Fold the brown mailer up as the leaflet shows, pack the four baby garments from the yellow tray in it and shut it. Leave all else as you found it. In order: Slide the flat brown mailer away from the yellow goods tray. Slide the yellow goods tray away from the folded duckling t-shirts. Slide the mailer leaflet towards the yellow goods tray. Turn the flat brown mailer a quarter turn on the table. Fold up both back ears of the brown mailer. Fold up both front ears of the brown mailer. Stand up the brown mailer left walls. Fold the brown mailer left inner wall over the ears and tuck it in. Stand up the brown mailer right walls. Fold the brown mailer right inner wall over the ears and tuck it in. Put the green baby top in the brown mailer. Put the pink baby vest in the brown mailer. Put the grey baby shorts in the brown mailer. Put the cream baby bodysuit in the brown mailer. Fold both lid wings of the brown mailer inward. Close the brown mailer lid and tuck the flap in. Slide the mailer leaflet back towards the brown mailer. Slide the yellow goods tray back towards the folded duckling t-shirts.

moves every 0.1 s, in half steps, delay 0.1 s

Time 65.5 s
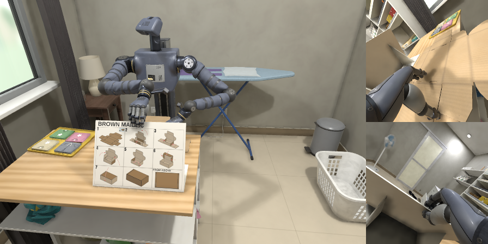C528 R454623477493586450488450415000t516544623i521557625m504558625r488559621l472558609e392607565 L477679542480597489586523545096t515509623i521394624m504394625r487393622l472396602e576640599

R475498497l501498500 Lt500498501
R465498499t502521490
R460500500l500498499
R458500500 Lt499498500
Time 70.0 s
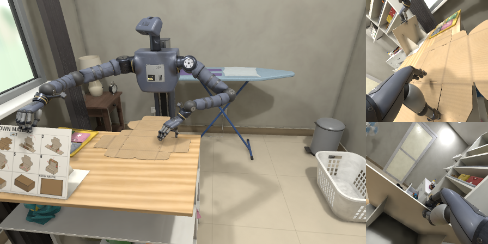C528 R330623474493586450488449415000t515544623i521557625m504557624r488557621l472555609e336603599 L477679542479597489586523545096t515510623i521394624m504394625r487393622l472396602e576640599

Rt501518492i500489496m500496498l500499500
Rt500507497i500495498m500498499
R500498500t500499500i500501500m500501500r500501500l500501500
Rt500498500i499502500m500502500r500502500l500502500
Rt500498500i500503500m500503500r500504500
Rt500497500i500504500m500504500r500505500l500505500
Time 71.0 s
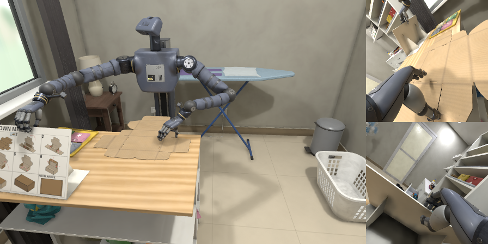C528 R330622475493586450488449415032t515525624i521573625m504571624r488571622l472571610e336603599 L477679542479597489586523545096t515510623i521394624m504394625r487393622l472396602e576640599

Rt500474501i500523501m500523502r500528500l500525495
Rt500477498i500520498m500521499r500521499l501517494
Ri500512498m500513499r500514499l501509495 Lt501498500
Rr500507499l500507496
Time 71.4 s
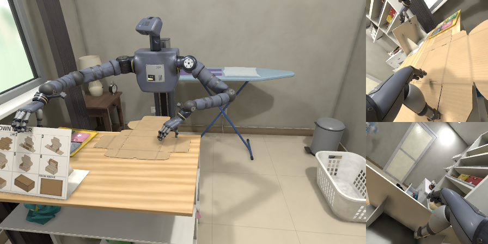C528 R330622475493586450488449415094t515493624i521602625m504602626r487603622l472599605e336603599 L477679542479597489586523545096t515510623i521394624m504394625r487393622l472396602e576640599

Rr500503500
hold
Rt500499500
Rl500502499
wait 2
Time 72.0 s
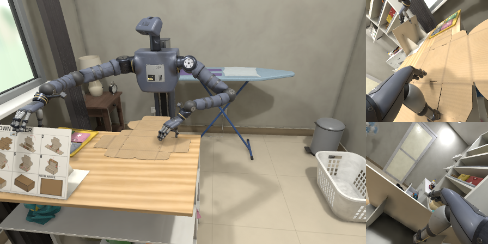C528 R330622474493586450488449415096t515488623i521606624m504606625r487607622l472604603e336603599 L477679542480597489586523545096t516509622i521394624m504394625r487393622l472396602e576640599

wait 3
R500498500
R500494503
R501484510e492486509 Lt500498501
R503472517
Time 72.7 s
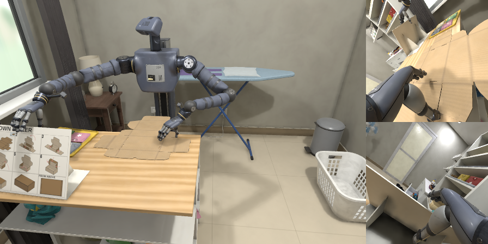C528 R330621475493586450488449415096t515488623i521606624m504606625r487607622l472605602e335602600 L477679542480597489586523545096t516510622i521394624m504394625r487393622l472396602e576640599

R509454534501498499500
R519440552503496500500
R534452568504492501500
R548478576507488501500
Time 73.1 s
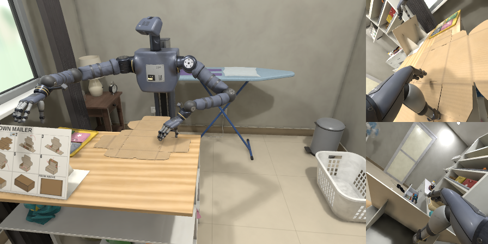C528 R333611484494587451489450414096t515488623i521606624m504606625r487607622l472605602e329598608 L477679542480597489586523545096t516510623i521394624m504394625r487393622l472396602e576640599

R560506573508486500500
R569524563510484499500
R575540549511484500500
R576552537510484501500
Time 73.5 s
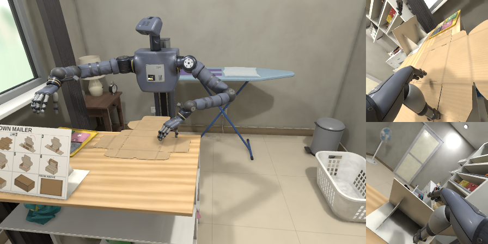C528 R347613499498589455499455411096t515488623i521606624m504606625r487607622l472605602e325599618 L477679542479597489586523545096t515510623i521394624m504394625r487393622l472396602e576640599

R578560530510484501500e497508508
R578560527510484499500e500504500
R576562522510484499500
R572566518510484501500
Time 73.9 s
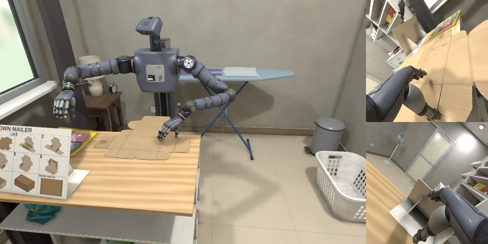C528 R364625506502592461510461408096t515488623i521606624m504606625r487607622l472605602e325601618 L477679542479597489586523545096t515510623i521394624m504394625r487393622l472396602e576640599

R566574513510484501500
R561580507508484500500
R555584501508484500500
R552586496508486500500
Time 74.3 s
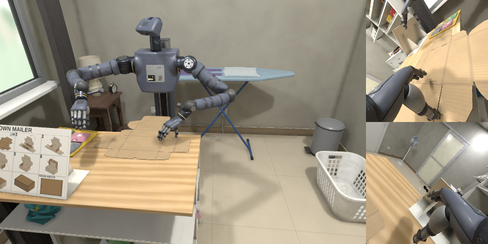C528 R377640509505594467520467408096t515488623i521606624m504606625r487607622l472605602e327605615 L477679542479597489586523545096t515509623i521394624m504394625r487393622l472396602e576640599

R551586494507486501500
R549588496507486501500
R541590498507488501500e521528473
R530592499506492500500
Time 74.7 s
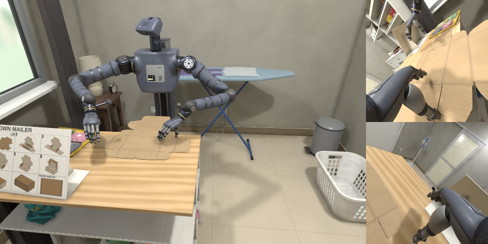C528 R389661508508596475531474409096t515488623i521606624m504606625r487607622l472605602e332614607 L477679542479597489586523545096t515509623i521394624m504394625r487393622l472396602e576640599

R516564499503496500500
R506524500
hold
hold
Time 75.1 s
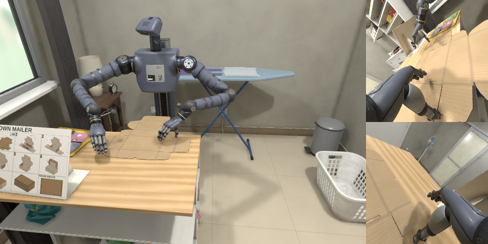C528 R392672508508597477534476409096t515488623i521606624m504606625r487607622l472605602e334617606 L477679542480597489586523545096t516510623i521394624m504394625r487393622l472396602e576640599

hold
hold
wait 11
E501500
E516501
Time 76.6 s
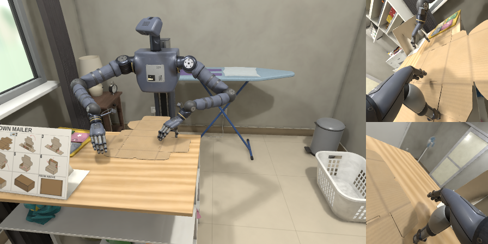C528 R392672508508597477534475409096t515488623i521606624m504606625r487607622l472605602e334617606 L477679542479597489586523545096t515509623i521394624m504394625r487393622l472396602e576640599

E545502
E578504
E602506
E608507
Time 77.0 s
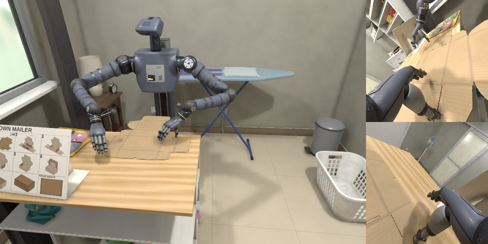C528 R392672509508597477534475409096t515488623i521606624m504606625r487607622l472605602e334617606 L477679542479597489586523545096t515509623i521394624m504394625r487393622l472396602e576640599

E593506
E561504
hold
hold
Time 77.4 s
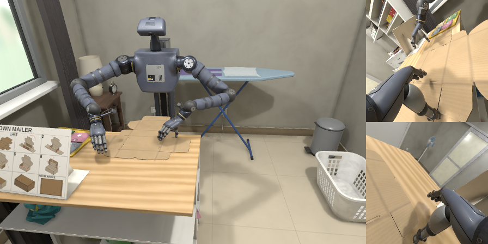C528 R392672509508597477534475409096t515488623i521606624m504606625r487607622l472605602e334617606 L477679542479597489586523545096t515509623i521394624m504394625r487393622l472396602e576640599

hold
hold
hold
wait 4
R503522493
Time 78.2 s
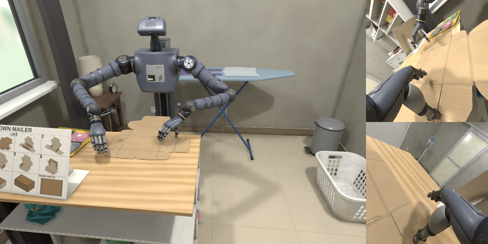C528 R392672509508597477534475409096t515488623i521606624m504606625r487607622l472605602e334617606 L477679542479597489586523545096t515509623i521394624m504394625r487393622l472396602e576640599

R506542489
R507540493
R504526499
R505512503
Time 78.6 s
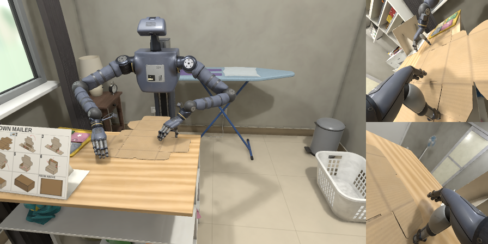C528 R394679507508597477534475409096t515487623i521606624m504606625r487607622l472605602e336621605 L477679542479597489586523545096t516509623i521394624m504394625r487393622l472396602e576640599

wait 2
Rt502500500
Rt503500500
Lt501499500
hold
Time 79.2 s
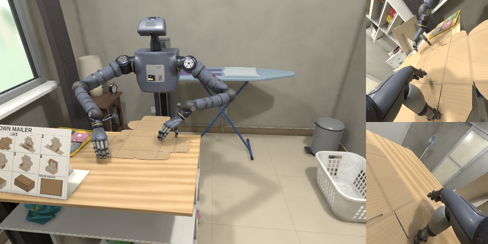C528 R394679507508597477534476409096t513488623i521606624m504606625r487607622l472605602e336621604 L477679542479597489586523545096t515509623i521394624m504394625r487393622l472396602e576640599

R505506505500498498500t504500500 L502504500
R514506512500494498500 L506504501
R510506512 L509504482500494502500
R498506511t504500500 L508506454500486502500
R492508512 L506504434498484500500t497500500
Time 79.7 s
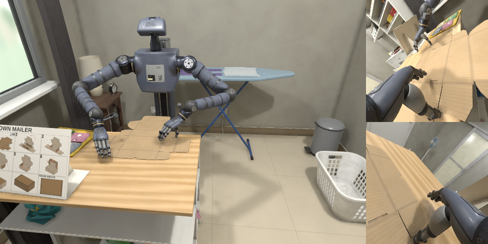C528 R396679509509597477537476410096t515489623i521606624m504606625r487607622l472605602e336621605 L478679540479597489584523548096t519509623i521394624m504394625r487393622l472396602e575641598

R491508516 L505504430498484500500t496498500
R492508522500498500500t503499499 L506504430498484502500t495498500
R495508527500494500500 L504504432498484502500
R500508535500492500500t505500500 L502504431498484500500t496497500
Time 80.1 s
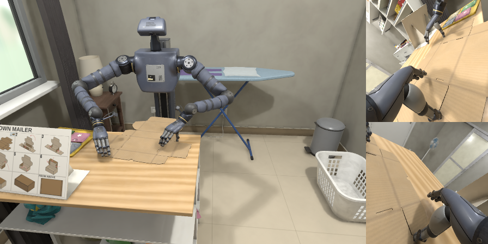C528 R394679513509597478538476411096t516491623i521606624m504606625r487607622l472605602e333620608 L480679525481597486578523558096t517510622i521394624m504394625r487393622l472396602e570643593

R501508540500492500500t503501501 L502504431498484500500t496497500
R509508549500488498500t502501501 L499504429498484500500
R512508555500486498500t505499500 L497504427498482500500
R517510560500486500500t504498499 L493504426498480502500
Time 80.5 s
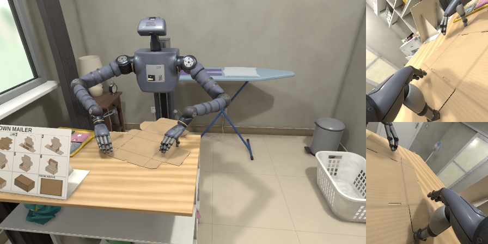C528 R395679522511597478545475414096t515494624i521606624m504606625r487607622l472605602e330618614 L480679510483597484570523567096t514509622i521394624m504394625r487393622l472396602e562646586

R524510563500486500500 L489504427498480500500t500499501
R531510568502484498500e487490527 L485504430498482500500
R535508569502482498500t505497499 L479504431496482501500t501498501
R541508570500480498500t504497499 L476504433496484501500t501497501
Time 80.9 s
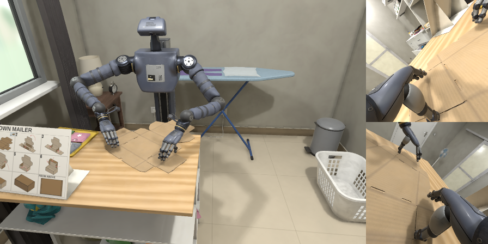C528 R401679535513597480555476420096t515494623i521606624m504606625r487607622l472605602e327616620 L478679495486597482560523577096t513511622i521394624m504394625r487393622l472396602e552648579

R547508569500478498500t504498500 L470504438498484500500t502496501
R551508566500476498500 L467506443498486500500t502497501
R552508564502476498500 L462504448498488500500
R554510561502474498500t505500500 L461504452498490500500
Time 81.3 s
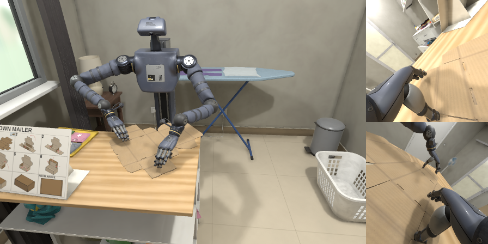C528 R411679549516597482568476431096t515491623i521606624m504606625r487607622l472605602e326616622 L472679482488597480551523583096t514511622i521394624m504394625r487393622l472396602e539647572

R557508555500474498500 L458504457498490502500t502497501
R556508551500476498500 L459504463498492502500
R555508547502476498500 L458504469498494500500t503497501
R552508541502478498500 L458504473498498500500
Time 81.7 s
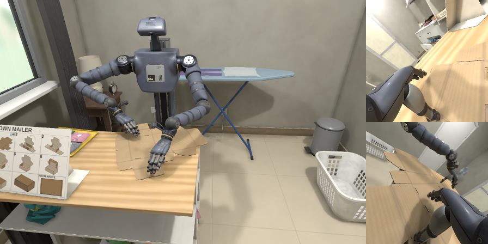C528 R421679559518597485579476443096t515490622i521606624m504606625r487607622l472605602e327617620 L464679474489597480547523585096t514511622i521394624m504394625r487393622l472396602e530646567

R549508536499480496500 L457504477498502500500
R549508534499480496500 L458504481498504500500
R546506530502480498500 L459504485498506500500t503498500
R543506525502482498500t503501500e517506469 L461504487498506502500
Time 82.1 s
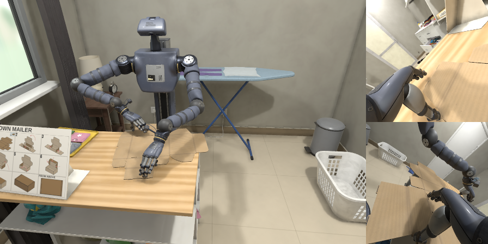C528 R432680567521597488587476456096t516491622i521606624m504606625r487607622l472605602e330619614 L456679469489597480547523585096t515511623i521394624m504394625r487393622l472396602e520643563

R542504521500484498500e519508470 L464504490498504502500
R531504517500490498500e511508482 L475504494498502500500
L487504498498502500500
hold
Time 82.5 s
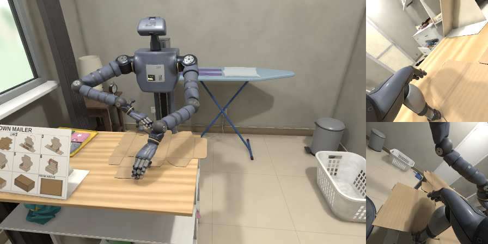C528 R440680572522597491591476467096t518491622i521606624m504606625r487607622l472605602e334620608 L449679467488597480550523583096t516510622i521394624m504394625r487393622l472396602e514640561

Rt501501500
Lt501499501
hold
Rt500501501
hold
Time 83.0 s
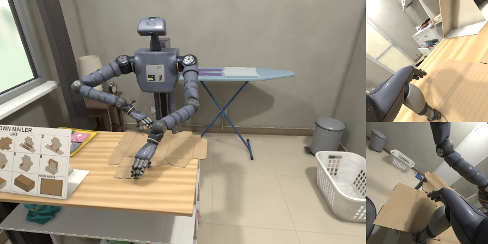C528 R441680572522597491591476467096t517491622i521606624m504606625r487607622l472605602e334620608 L448679467488597480551523583096t516510623i521394624m504394625r487393622l472396602e514640561

hold
Lt500499500
Rt500501500
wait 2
Rt499501500
R500500498 L500504500
R494474487500502498500 L504478511498502500500
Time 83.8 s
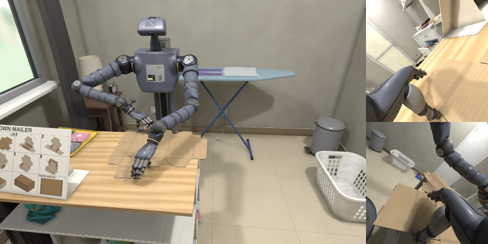C528 R441680572522597491591476467096t517491622i521606624m504606625r487607622l472605602e334620608 L448679467488597480550524583096t516510623i521394624m504394625r487393622l472396602e514640561

R483442473500508498500 L513444526498508500500
R469442451500514500500t499500501 L526442552500516502500
R457464433500520500500t499497501 L536464577500522502500t499502500
R448482418500524500500 L542482588500526500500t499503500e594520534
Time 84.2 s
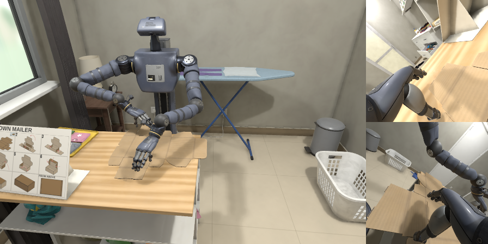C528 R436670564522597490588476460096t516491623i521606624m504606625r487607622l472605602e331613609 L452670475486597480557524579096t516509623i521394624m504394625r487393622l472396602e527643564

R445488412500524500500t499498500 L543488592500526500500e592512536
R445490412500524500500 L541490592502526500500t500502500
R446490416500526500500 L541490592502528500500
R448490416498526500500 L542490594502528500500
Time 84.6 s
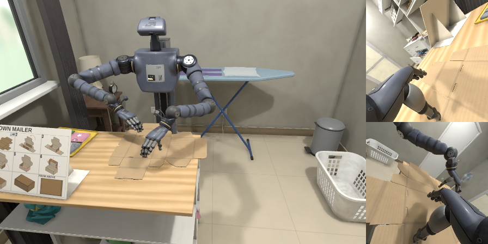C528 R424668545520597486579476444096t515488623i521606624m504606625r487607622l472605602e330610609 L461667495483597483571524566096t515512623i521394624m504394625r487393622l472396602e546645573

R448490414498524500500 L542492594502528502500
R453492411500524500500e510492478 L531494594502528502500
R463494407500526500500e518496466 L520496596502528500500
R478496404498526502500e529506456 L502498599502528500500
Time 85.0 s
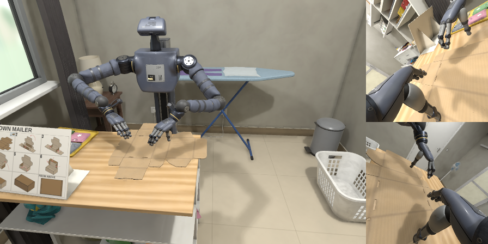C528 R414666528518597483569475432096t515488623i521606624m504606625r487607622l472605602e332609606 L468666513480597486582525552096t515513623i521394624m504394625r487393622l472396602e558644580

R492500402498526502500e537512448 L488502600502526500500
R504502400498528500500e548514440 L479504599502526500500
R510504399498528500500 L477506598502526500500
R514504400500526500500 L475504596500526502500
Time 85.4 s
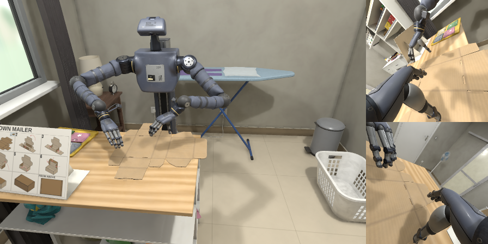C528 R411665507514597480554476419096t515488623i521606624m504606625r487607622l472605602e340610595 L466666535478597491591524535096t515513623i521394624m504394625r487393622l472396602e565644587

R514506400500526500500 L475506598500526502500
R514504398498526500500 L475504596500526500500
R514506400498526502500 L475506596502526500500
R512520410498524502500e586510448 L477520587502522500500
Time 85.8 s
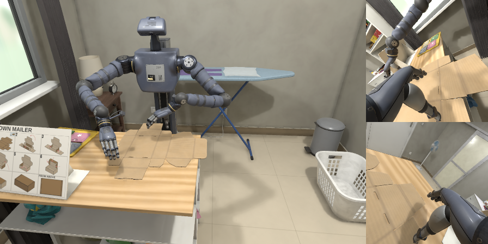C528 R414666482509597478535476409096t515488623i521606624m504606625r487607622l472605602e359614579 L460667559476597496596524515096t515513623i521394624m504394625r487393622l472396602e566646592

R511536425498520500500e584514458 L481536573502518500500
R507530452498514500500 L488530545500512500500
L495512517
R500502498
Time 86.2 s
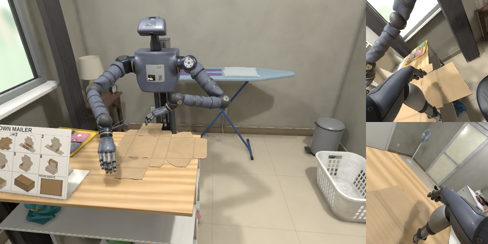C528 R416672468506597477523476406096t515488623i521606624m504606625r487607622l472605602e372616573 L457673572476597499597524503096t515513623i521394624m504394625r487393622l472396602e566649595

hold
hold
hold
hold
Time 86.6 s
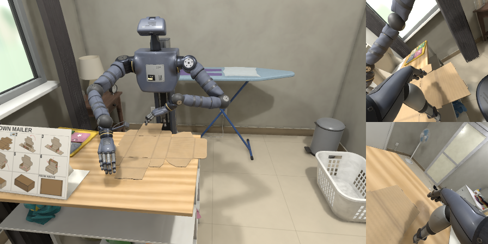C528 R416672468506597476523475406096t515488623i521606624m504606625r487607622l472605602e372616573 L457673573476597499597524503096t515513623i521394624m504394625r487393622l472396602e566649595

R502502502 L502500498
hold
R502500500
hold
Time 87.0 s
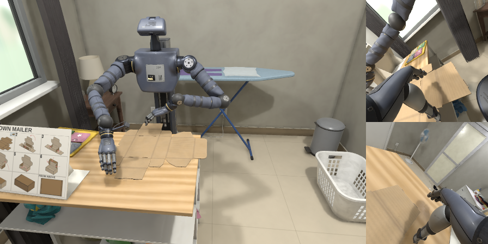C528 R416672468506597476523475406096t515488623i521606624m504606625r487607622l472605602e372616573 L457673572476597499597524504096t515513623i521394624m504394625r487393622l472396602e566648594

hold
R504520497 L491518508500502500500
R505538495 L486536511502504502500
R506538497 L489534508502504502500
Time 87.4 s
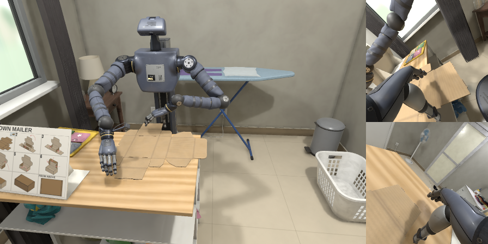C528 R417676468506597476523476406096t515488623i521606624m504606625r487607622l472605602e374619573 L455677573476597500597524502096t515513623i521394624m504394625r487393622l472396602e565650595

R502524498 L496524503500502500500
R500512500 L500512502
hold
hold
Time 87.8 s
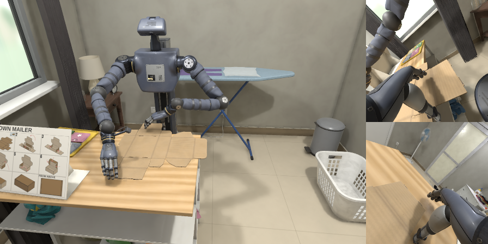C528 R417679467506597476523475406096t515488623i521606624m504606625r487607622l472605602e376620572 L455680574476597500597524501096t515513623i521394624m504394625r487393622l472396602e564651596

L500500498
R500504502t500499500 L498500498
R508504509498498500500 L490498492500498500500
R513504514 L487496484500496500500
R499504518500500500500t502499500 L502498479500492500500
R479504520500502500500 L524498475500488500500
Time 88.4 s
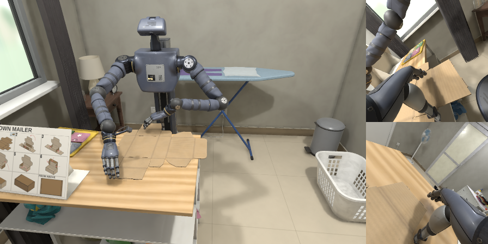C528 R419679469506597476524475406096t513488623i521606624m504606625r487607622l472605602e373620573 L453679572476597500597524504096t515513623i521394624m504394625r487393622l472396602e563652595

R468504524500504500500 L534500473500486500500
R464504527500506500500t501497499 L535500471500486500500
R463504529500506500500 L534500465500484500500t498499500
R463504533500504500500e454500525 L536500461500480500500
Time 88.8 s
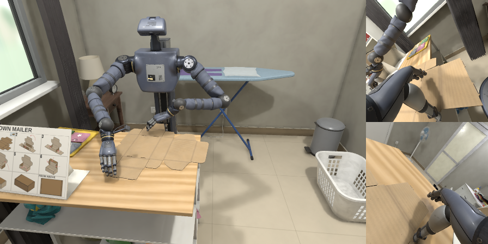C528 R413679473505597476521476405096t516489624i521606624m504606625r487607622l472605602e367621577 L460679566476597497596524513096t516513623i521394624m504394625r487393622l472396602e568649598

R466504539500500500500t500497499e450496529 L539500456500478500500
R467504543500496500500t500496499e449498534 L540500452498478500500
R470504548500494500500e448498538 L539500448498478500500
R471504552500492500500t500497499 L540502442500476498500t496498501
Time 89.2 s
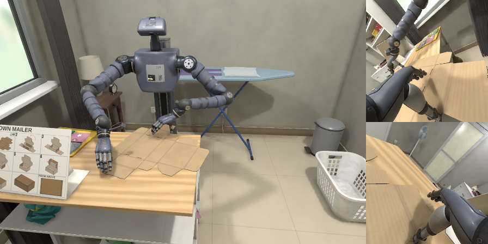C528 R406679481505597476521476405096t516488623i521606624m504606625r487607622l472605602e357621583 L468679557476597494593525528096t518513623i521394624m504394625r487393622l472396602e573645601

R474504556500490500500 L540502432500476498500
R476504559500488500500 L541502421498476498500t486497501
R483504564500486500500t501499499 L533502425498478500500t489495501
R486504570502486500500t501499500 L529502428498478500500t492496501
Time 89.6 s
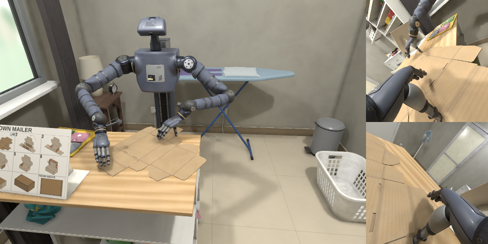C528 R400679495507597476529475408096t515487623i521606624m504606625r487607622l472605602e343619594 L478679541479597490585524547096t517514623i521394624m504394625r487393622l472396602e575643601

R491506573502486498500 L523502427498478500500t493496501
R497504572500484498500t502499500 L519502425498480500500
R501506571500482500500e467482541 L515502424498480500500t499497501
R507506570500482500500 L511502429500482500500t501498501
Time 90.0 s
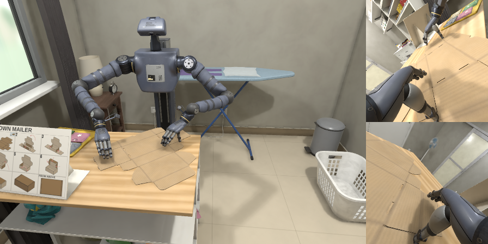C528 R398679508509597477538475411096t514487623i521606624m504606625r487607622l472605602e337618602 L483679527480597486577524559096t509512623i521394624m504394625r487393622l472396602e572644598

R511506569502482500500 L504502432500484500500t502498501
R514506567502482500500 L500502435498486500500t502498501
R515506562500484498500 L497502440498486500500t503498501
R519506560500486498500 L496502444498486500500t503498501
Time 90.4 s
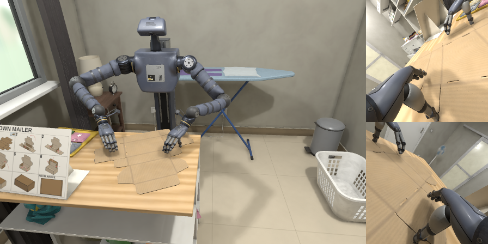C528 R400679523511597479550476417096t514488623i521606624m504606625r487607622l472605602e331614610 L484679512482597484569524568096t512512623i521394624m504394625r487393622l472396602e566647591

R520506555500486500500 L493502448498486500500
R522506551500488500500t503499499 L489502451498488500500t502498501
R523506547500488498500 L488502455498490500500
R524506542502488498500t504501500 L487502460500490500500
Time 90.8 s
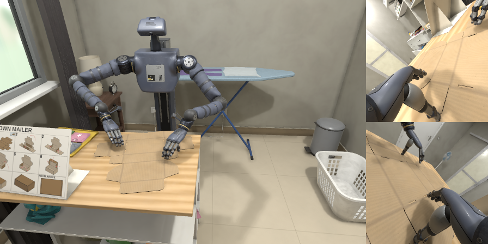C528 R405679536514597480559476423096t513487622i521606624m504606625r487607622l472605602e328613617 L483679499484597482561524575096t515512623i521394624m504394625r487393622l472396602e556649584

R526506540502488498500t505501501 L487502462500490500500
R525506536500488498500t506503501 L488502466498492500500
R515506524500492498500t506504501 L490502479
R506506509t507504501 L497502492498498500500
